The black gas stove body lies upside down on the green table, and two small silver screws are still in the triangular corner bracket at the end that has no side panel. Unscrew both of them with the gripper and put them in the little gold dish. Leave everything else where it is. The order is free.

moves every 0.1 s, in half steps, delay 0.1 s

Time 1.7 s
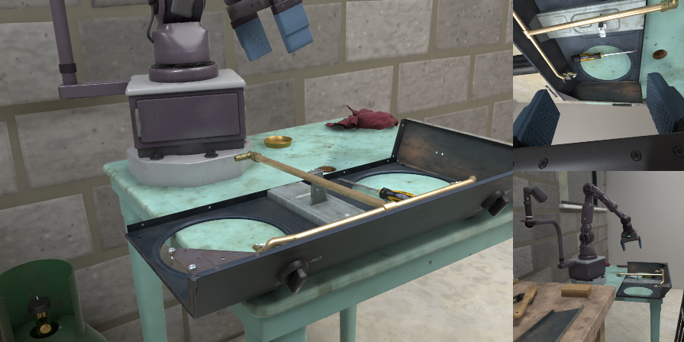C520 R508519425534594500452517586094e470425479

hold
R498502494498498499500
R498506484493494498500
R494512466484488494500
R491518446473480491500
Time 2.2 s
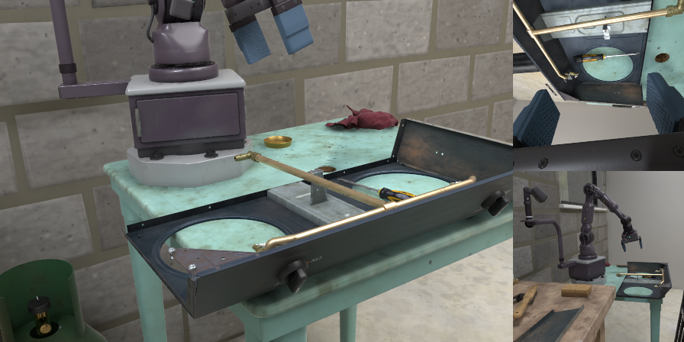C520 R507520423536593498450521584094e470426478

R485524425462472492500
R478530409453468497500
R469530401448466507460e493518433
R463530398446464515460
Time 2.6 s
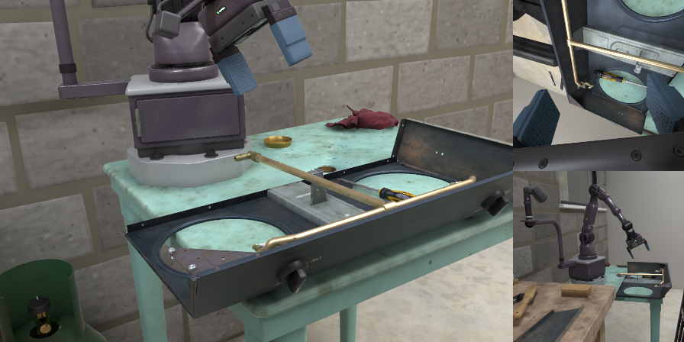C520 R503526405542588479435546561090e472428467

R458528398447464526460e470526432
R453528395450466537460e466530433
R447530395457466546476
R446538399464468550500
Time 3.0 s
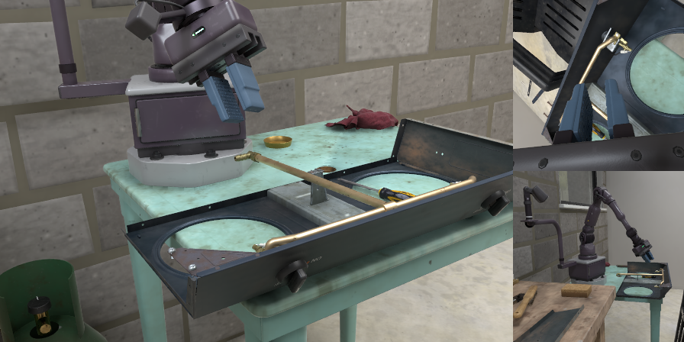C520 R492534379529584454410541518015e465436448

R451544408473470549500
R456550425483476542500
R465550442490480536500
R473544456496486528500
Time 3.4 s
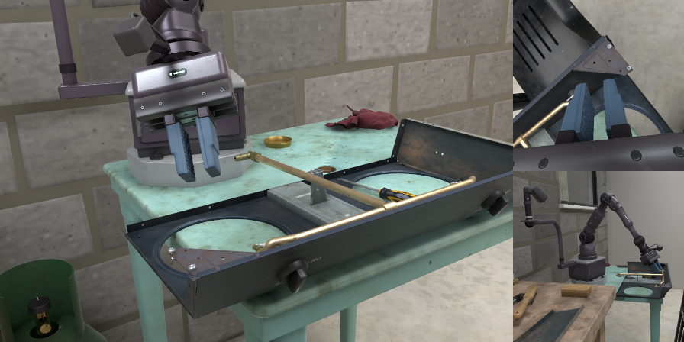C520 R483544364513583446401514498015e466443438

R483534470499490519500
R491522482499494513500
R495512489500498506500
R498504494
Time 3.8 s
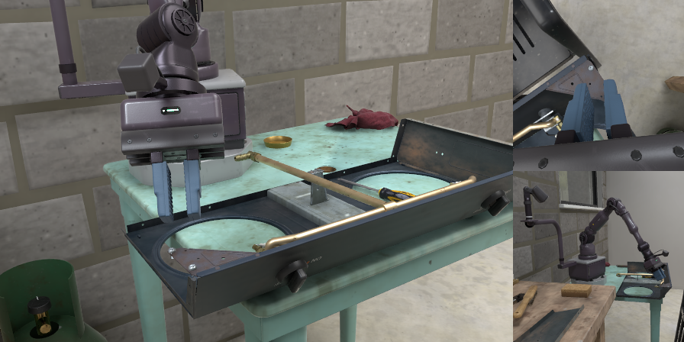C520 R479550358505584446400500491015e472450431

hold
hold
R501502502503508495500
R499504502507518490500
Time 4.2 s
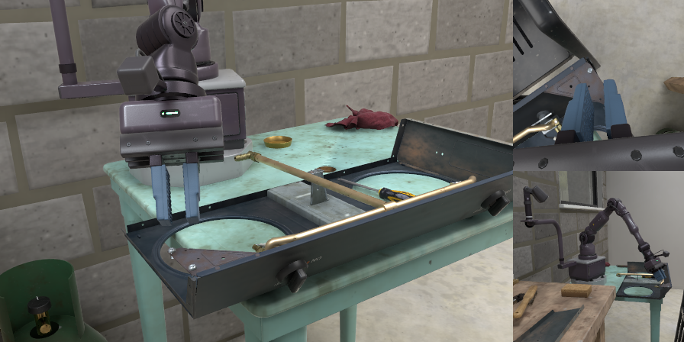C520 R479551357505584446400501491015e472451430

R499506502513534482500
R498508501517552472500
R498508501520566467500
R496508501524574466500
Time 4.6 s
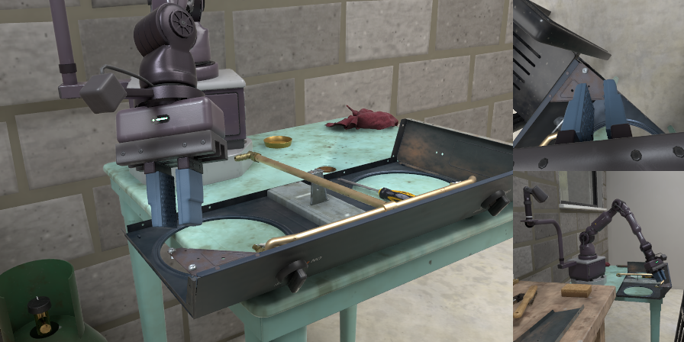C520 R478552358504589454404517524015e482453430

R496508501526580468500
R497510503525584472500
R497510503524584476500
R495510504525586478500e532546489
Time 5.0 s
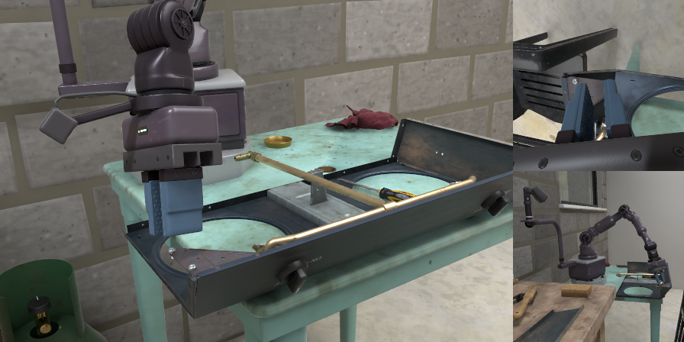C520 R478554358502596470442525577015e496461430

R495512504524588483500e525546487
R497510503523586485500e515544485
R497508503520580490500
R499508502519574493500
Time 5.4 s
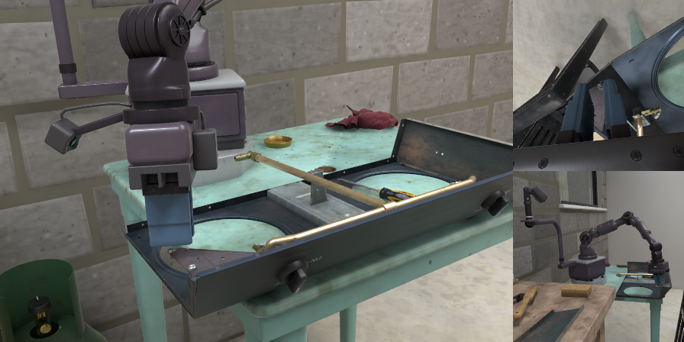C520 R477556359501599488504512599015e501471427

R499508502515562496500
R496506501512548499500
R498504501508532500500
R498502501504520501500
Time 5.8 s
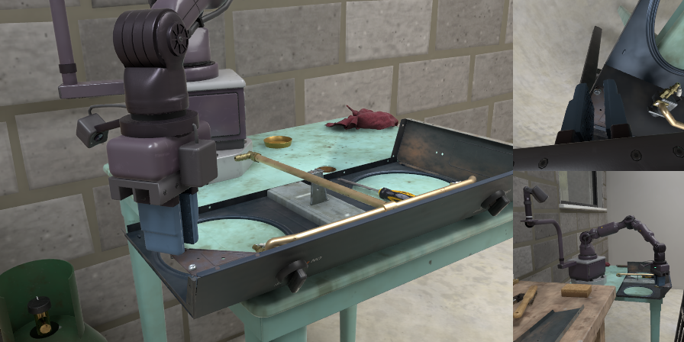C520 R476558359500600499545501589015e501478424

hold
R500500500500502500500
R500500500
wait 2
R500504500
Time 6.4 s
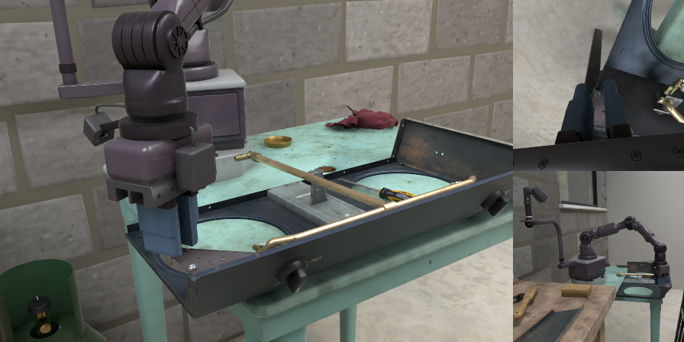C520 R476558359500600500551500586015e501479424

R499508498
hold
R500504500
R500502500500500500496
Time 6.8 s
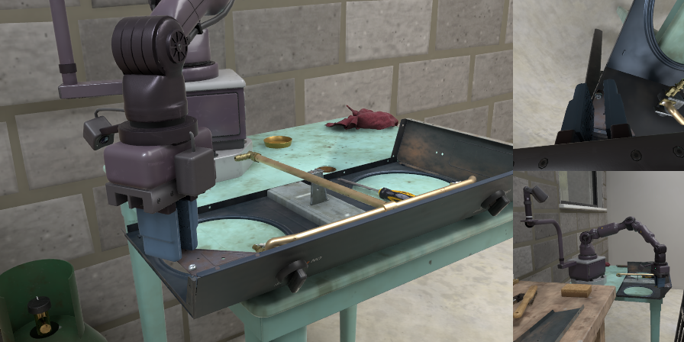C520 R476559359500600500551500586015e501480423

R500502500
R500500500500500500497
hold
R500500500500500500497
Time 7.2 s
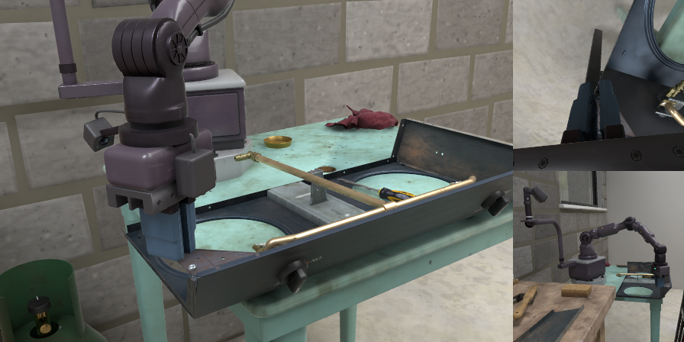C520 R476559359500600500551500586007e501480423

hold
hold
hold
R500500500500490500500
R500500500500474500500
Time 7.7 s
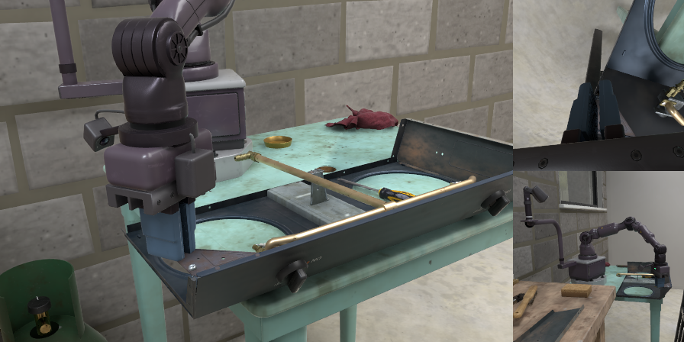C520 R476559359500600500550500587007e501480423

R500500500500454500500
R500500500500436500500e496496499
R500500500500418500500
R500500500500406500500
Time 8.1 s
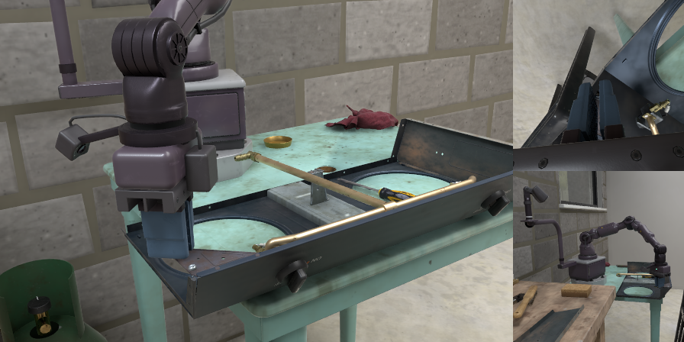C520 R476559359500600500512500599007e500479423

R500500500500402500500
R500500500500402500500
R500500500500400500500
R500500500500400500500e487490498
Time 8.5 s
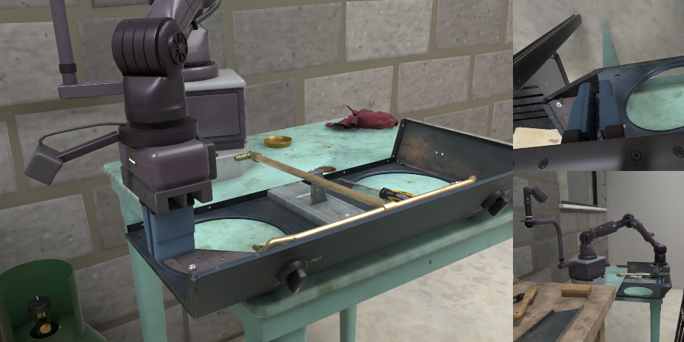C520 R476559359500600500441500581007e496475423

R500500500502402499500
R500500500500402500500
R500500500500400500500
R500500500500400500500
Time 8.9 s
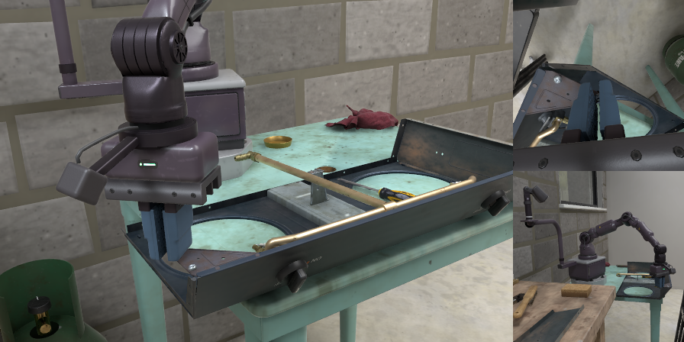C520 R476559359500600500402500518007e492472422

R500500500500402500500
R500500500500402500500e485492498
R500500500500400500500
R500500500500400500500
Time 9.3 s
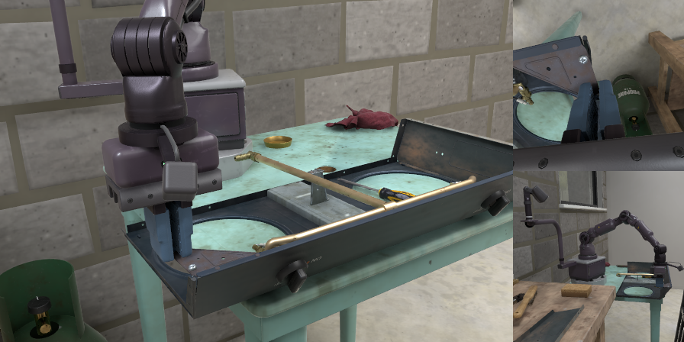C520 R476559359500600500417500445007e488470421

R500500500500402500500
R500500500500402500500
R500500500500402500500
R500500500500402500500
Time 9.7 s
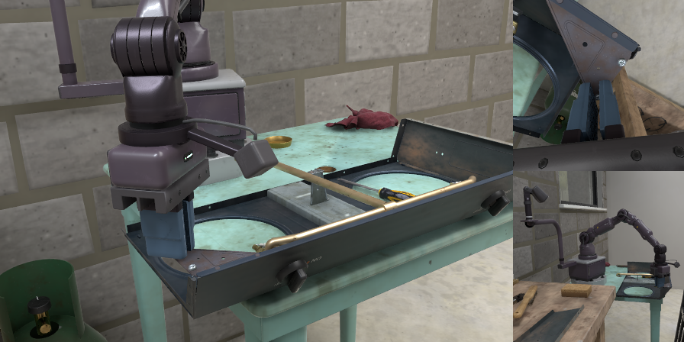C520 R476559359500600500477500403007e482468421

R500500500500400500500e483496499
R500500500500402500500
R500500500500414500500
R500500500500428500500
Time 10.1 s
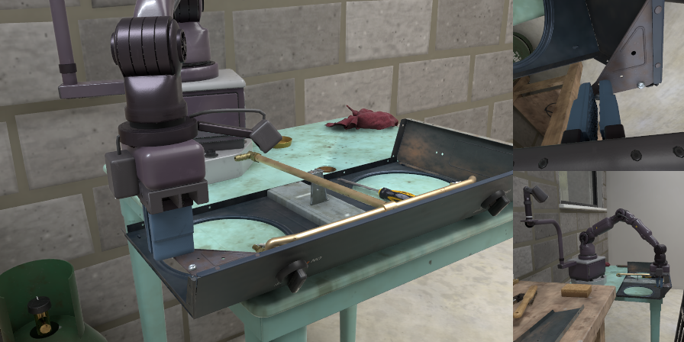C520 R476559359500600500549500413007e478467420

R500500500500448500500
R500500500500466500500
R500500500500484500500
hold
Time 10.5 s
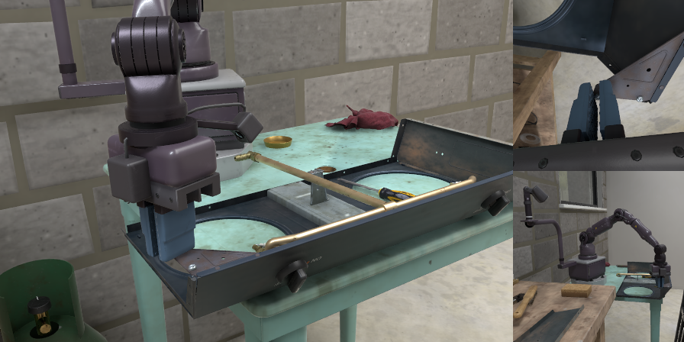C520 R476559359500600500577500436007e474466420

hold
R500500500500512500505
R500500500500526500500
R500500500500546500500
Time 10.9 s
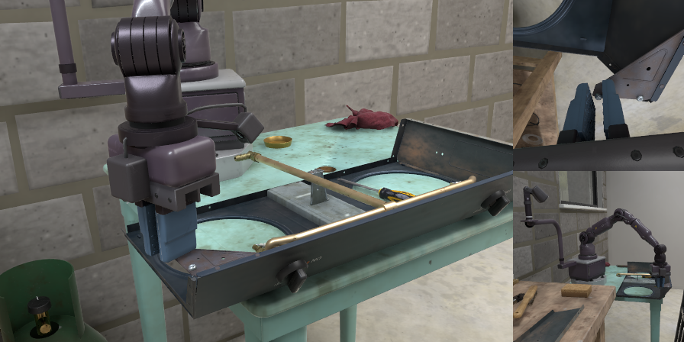C520 R476559359500600500573500431012e474466420

R500500500500566500500
R501500502500584500500
R500500500500596500500e530506502
R500500500500602500500
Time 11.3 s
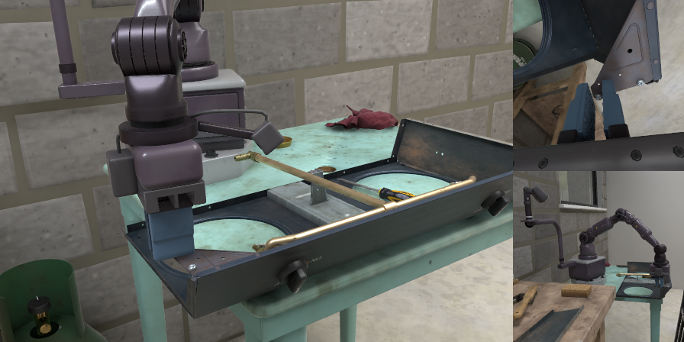C520 R476559359500600500526500403012e478467421

R502500499500602500500
R500500500500600500500
R500500500500600500500
R500500500500602500500
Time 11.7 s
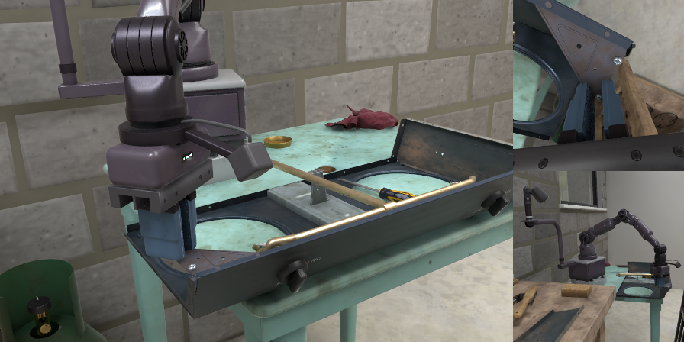C520 R476559359500600500451500413012e483468421

R500502500500602500500e528512502
R500500500500602500500e528514502
R500500500500602500500e524512504
R500500500500600500500
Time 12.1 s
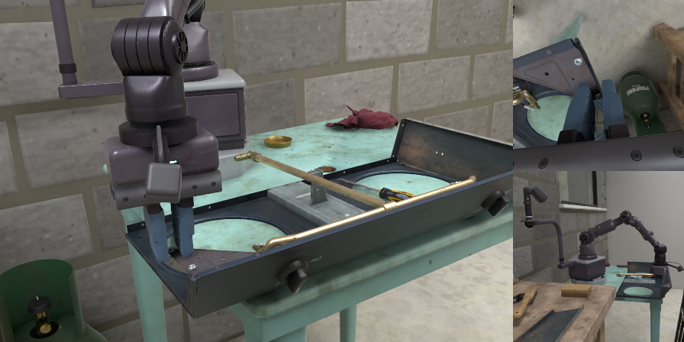C520 R476559359500600500404500473012e489470422

R500500500500600500500
R500500500500602500500
R500500500500602500500
R500500500500602500500
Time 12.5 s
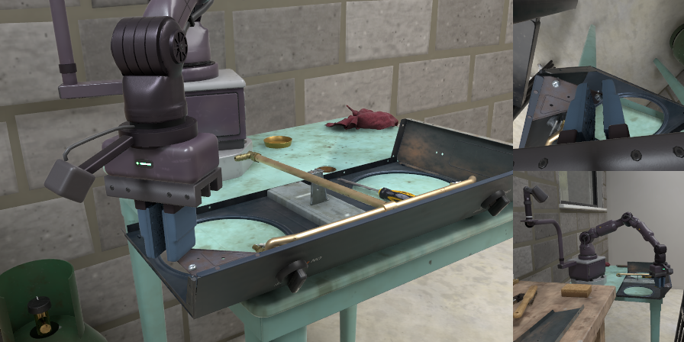C520 R476559359500600500413500549012e493473422

R500500500500602500500e521518502
R500502500500600500500e524518504
R500500500500600500500
R500500500500602500500
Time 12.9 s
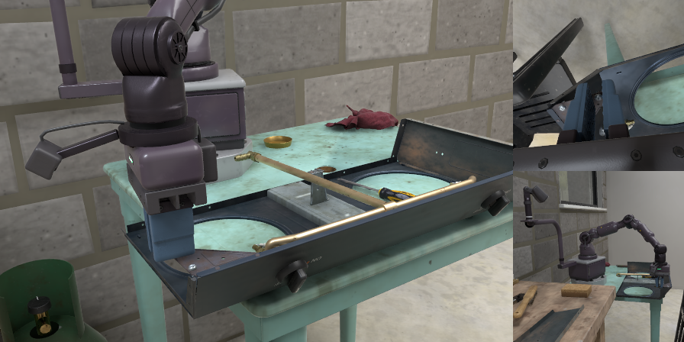C520 R476559359500600500472500596012e497476423

R500500500500602500500
R500502500500602500500
R500502500500602500500e518518503
R500500500500602500500
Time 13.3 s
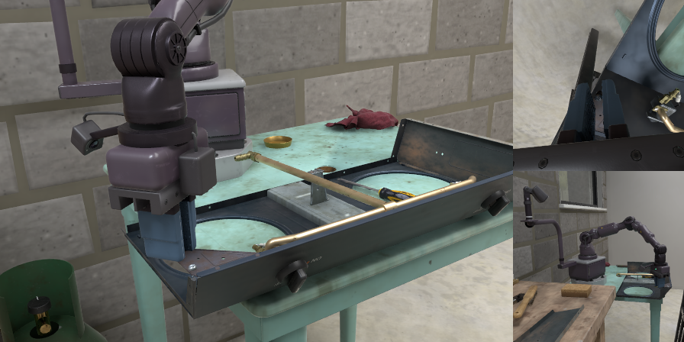C520 R476559359500600500556500583012e501480423

R500500500501600502500
R500500500501590502500
R500500500500576500500
R500500500500554500500
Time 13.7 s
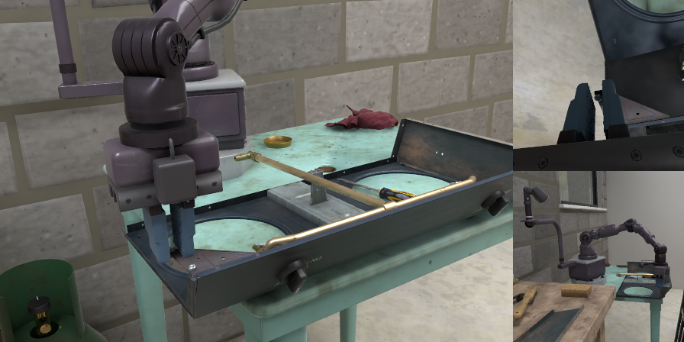C520 R476559359500600500596500529012e503483424

R500500500500530500497
R500500500498504501497
R500500500500480500497e502502501
R500500500500454500500
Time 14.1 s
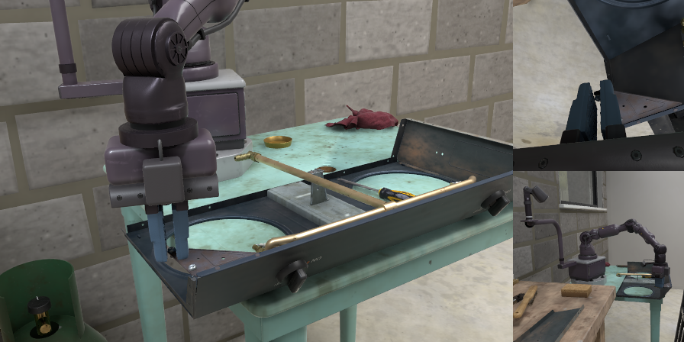C520 R476559359500600500598500520007e503483424

R500500500500434500497
R500500500500416500500
R500500500500404500500e491488498
R500500500500398500500e491490498
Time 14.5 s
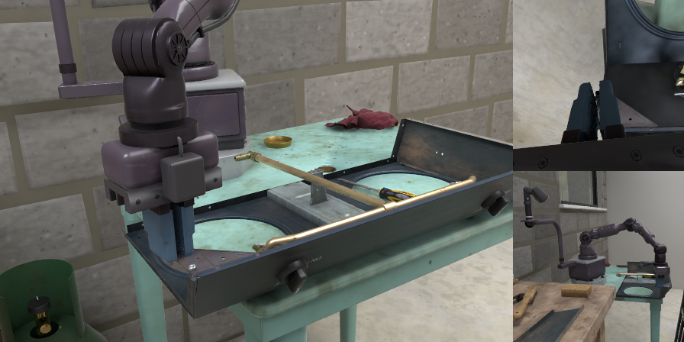C520 R476559359500600500573500568007e502481424

R500500500500398500500e489486497
R500500500502398499500e487486498
R500500500502398499500
R500500500500398500500
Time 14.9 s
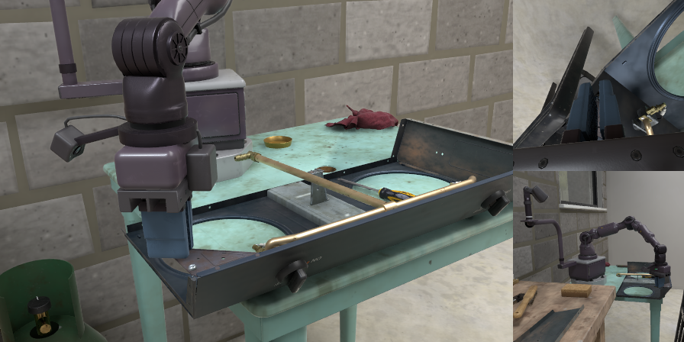C520 R476559359500600500494500600007e499478423

R500500500500398500500
R500500500500398500500
R500500500500400500500e485488498
R500500500502400499500e487490498
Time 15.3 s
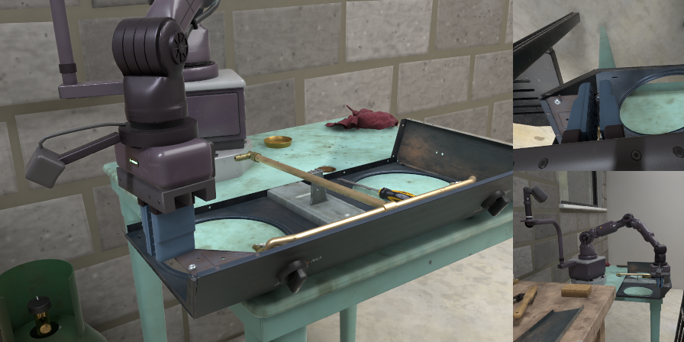C520 R476559359500600500433500574007e496475422

R500500500502398499500e482488497
R500500500500398500500e480486497
R500500500500398500500e481486499
R500500500500398500500e480488497
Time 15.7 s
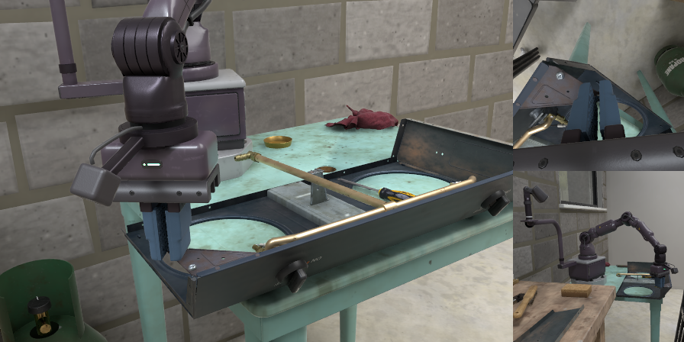C520 R476559359500600500400500505007e492472422

R500500500500398500500e479488498
R500500500500400500500e479490498
R500500500500400500500e479490498
R500500500500398500500e477490498
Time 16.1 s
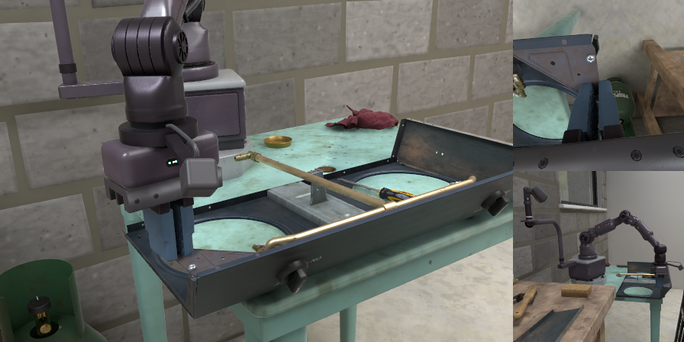C520 R476559359500600500432500427006e486469421

R500500500500398500500e476492496
R500500500500398500500
R500500500500398500505
R500500500500400500500
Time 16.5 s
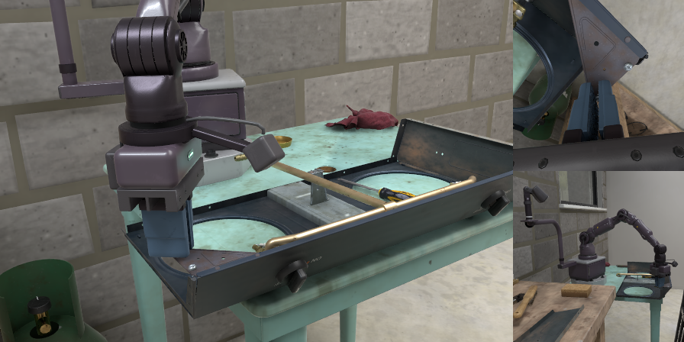C520 R476559359500600500494500400006e482468421

R500500500500402500500
R500500500500410500500
R500500500500424500500
R500500500500446500500e494500500
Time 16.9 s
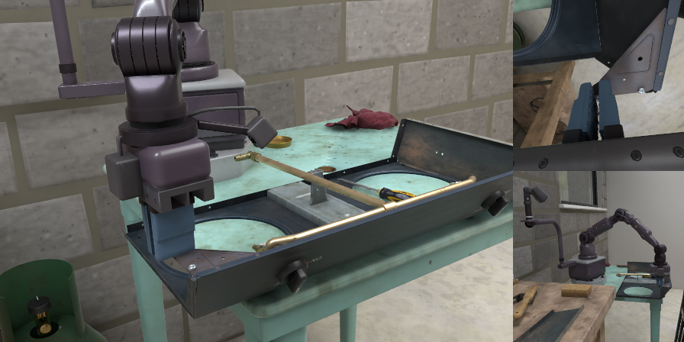C520 R476559359500600500561500421006e476467420

R500500500500466500500
R500500500500484500500
hold
hold
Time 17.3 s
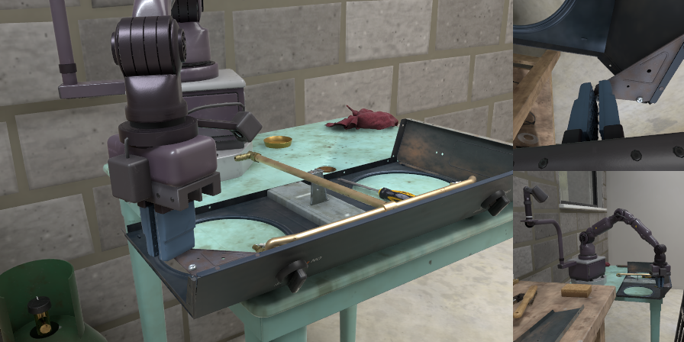C520 R476559359500600500577500436006e475466420

R500500500500512500510
R500500500500526500506
R500500500500546500500
R500500500500566500500
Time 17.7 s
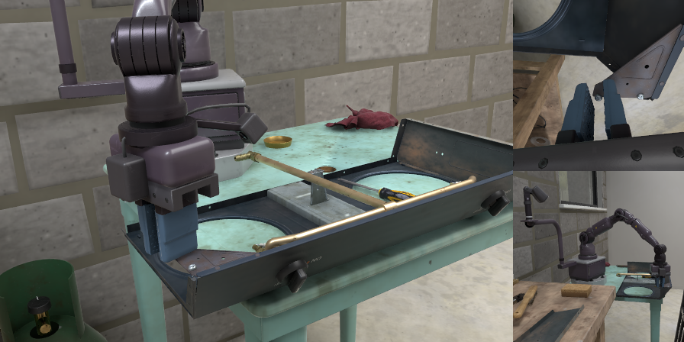C520 R476559359500600500563500422012e476467420

R500500500500584500500
R500500500500596500500
R500500500500600500500
R500500500500602500500e530508502
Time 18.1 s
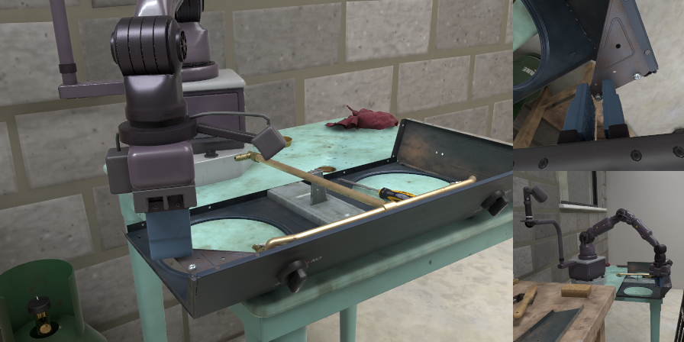C520 R476559359500600500507500400012e479467421

R500500500500602500500e530510504
R500500500500602500500e526510503
R500500500500602500500
R500500500500600500500
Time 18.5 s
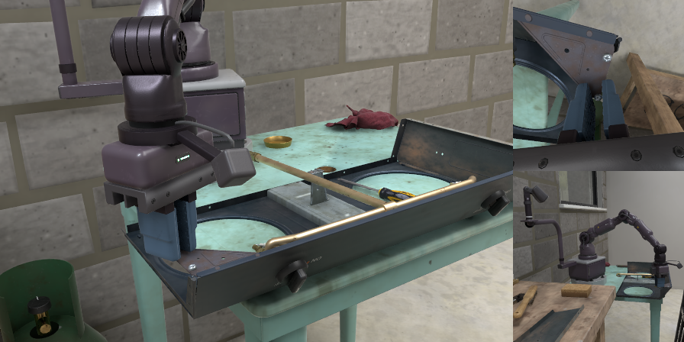C520 R476559359500600500434500425012e485469421

R500500500500600500500
R500500500500602500500
R500500500500602500500
R500500500500602500500e526516503
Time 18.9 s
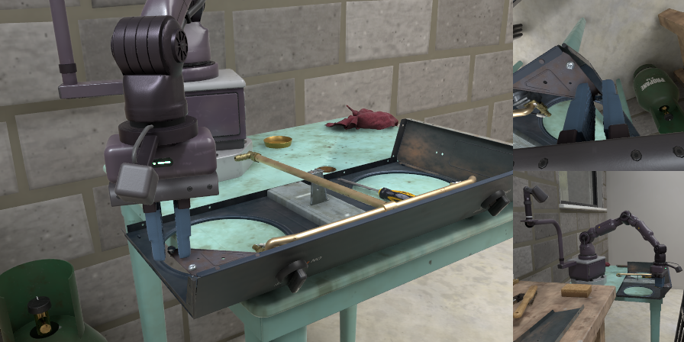C520 R476559359500600500400500502012e491471422

R500500500500602500500
R500502500500600500500
R500500500500600500500
R500500500500602500500
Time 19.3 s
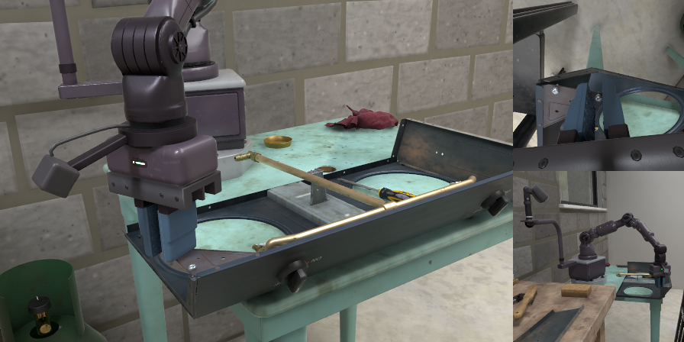C520 R476559359500600500423500564012e495474422

R500500500500602500500
R500500500500602500500e520518503
R500500500500602500500e520520503
R500500500500600500500e516516504
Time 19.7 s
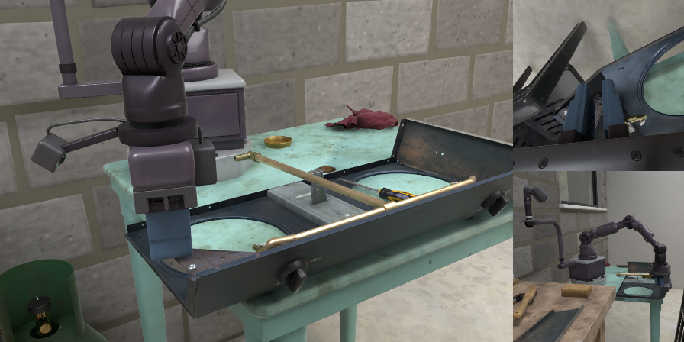C520 R476559359500600500492500600012e498477423

R500500500500600500500
R500500500500602500500
R500500500500602500500
R500502500500600500500
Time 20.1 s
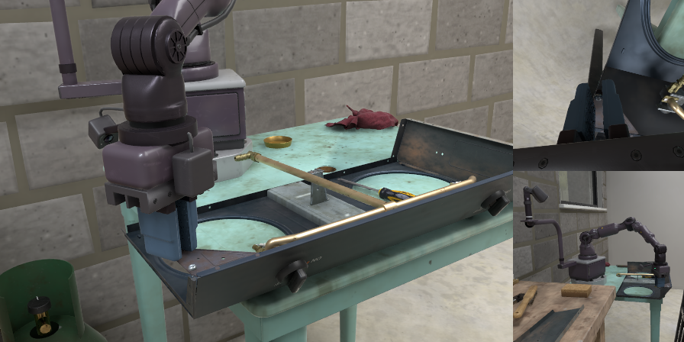C520 R476559359500600500564500577012e501480423

R500500500500590500500e513516502
R500500500500576500500
R500500500500554500500
R500500500500532500497
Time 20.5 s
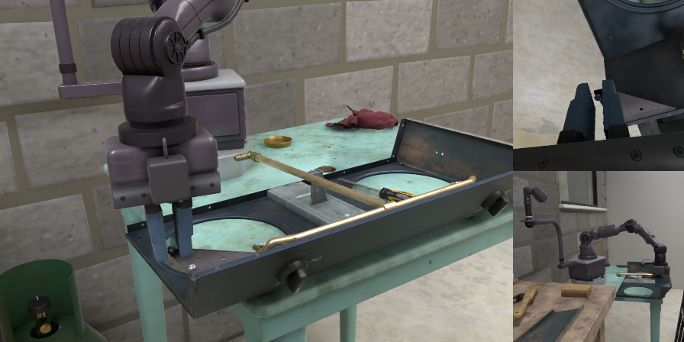C520 R476559359500600500597500524012e503483424

R500500500501504502497
R500500500501480502497
R500500500500454500500
R500500500499432498497
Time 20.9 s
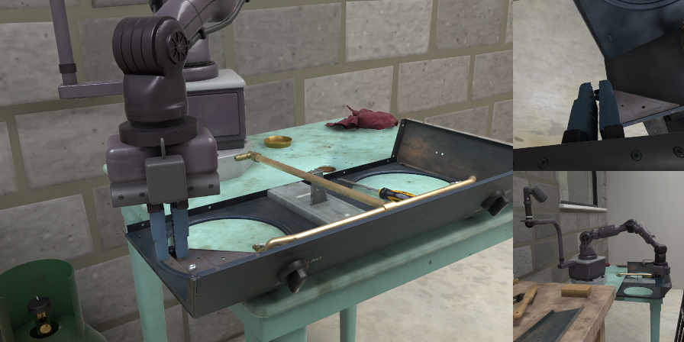C520 R476559359499600500596500527006e504483424

R500500500500416500500e494492500
R500500500500404500500e494492500
R500500500500400500505e489488499
R500500500500398500500e487486498
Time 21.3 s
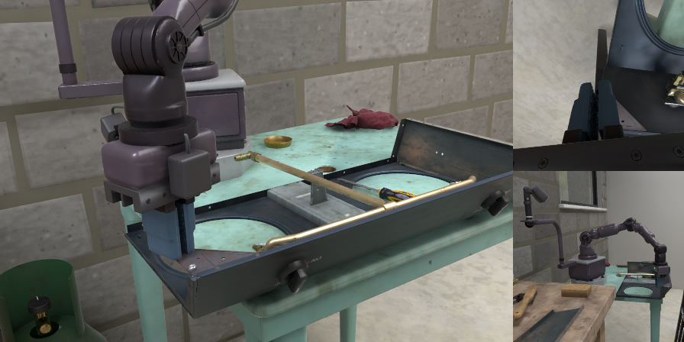C520 R476559359500600500559500581006e502481423

R500500500500398500500e487486498
R500500500500398500500e487486498
R500500500500398500500
R500500500500398500500
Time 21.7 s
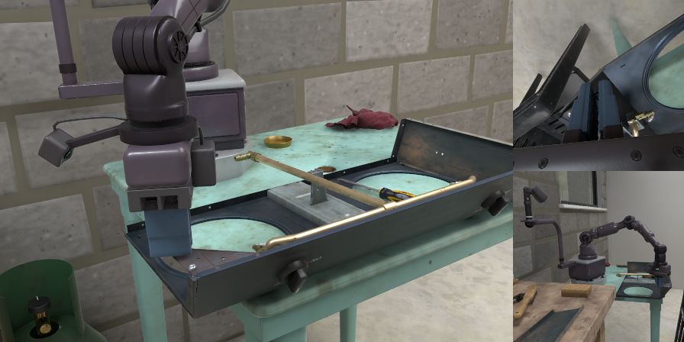C520 R476559359500600500485500599006e499478423

R500500500500400500500
R500500500502400499500
R500500500502398499500e484490496
R500500500500398500500e485490498
